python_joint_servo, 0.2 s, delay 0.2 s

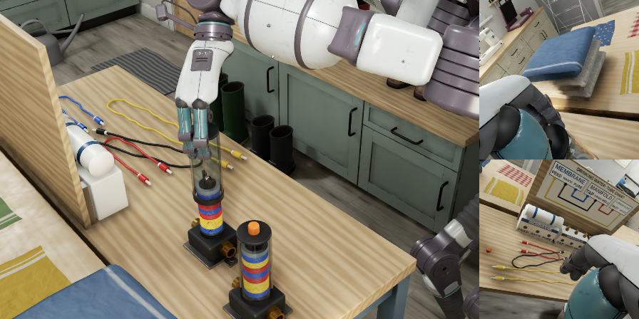R joints 149 86 -61 132 -83 108 -127, 451 -401 344, 0 0 -100, 99 -16 0, 119, tips 21 -14 152, 30 130 154, 6 130 155. L joints 150 9 -98 76 82 -110 114, 818 -50 265, 0 0 -100, -57 -82 0, 50, tips 22 -22 153, 30 -91 155, 5 -93 155. Torso joints 319. Camera 1127 786 859, -34 -74 -59, -89 45 -5
right.servo_j([2.602, 1.508, -1.058, 2.295, -1.450, 1.877, -2.225])
right.gripper.move(0.119)
right.move_thumb(0.021, -0.014, 0.152)
right.move_index(0.030, 0.130, 0.154)
right.move_middle(0.006, 0.130, 0.155)
left.servo_j([2.624, 0.165, -1.709, 1.331, 1.435, -1.926, 1.984])
left.gripper.move(0.050)
left.move_thumb(0.022, -0.022, 0.153)
left.move_index(0.030, -0.091, 0.155)
left.move_middle(0.005, -0.093, 0.155)
torso.move(0.319)

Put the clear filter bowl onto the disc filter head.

right.servo_j([2.603, 1.508, -1.057, 2.294, -1.449, 1.878, -2.225])
left.servo_j([2.634, 0.098, -1.812, 1.239, 1.569, -1.978, 2.224])
left.gripper.move(0.035)
left.move_thumb(0.023, -0.036, 0.152)
left.move_index(0.030, -0.082, 0.153)
left.move_middle(0.006, -0.088, 0.154)
